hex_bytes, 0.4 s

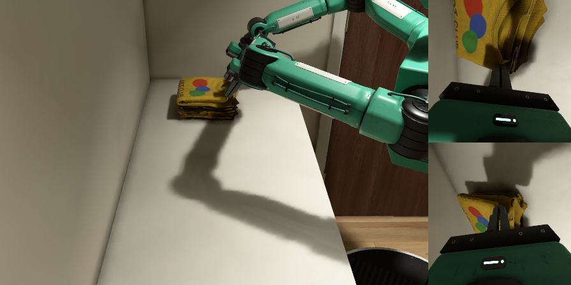R 49 762 1640, -51 86 -8, 86 51 2, 4. L 47 760 1491, -52 85 8, 85 52 2, 3. Base. Camera 862, 0 54 84, 100 1 0

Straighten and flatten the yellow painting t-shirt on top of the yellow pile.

80D87280093D80B7E7F2D80187B7F594080A819F4E800800800
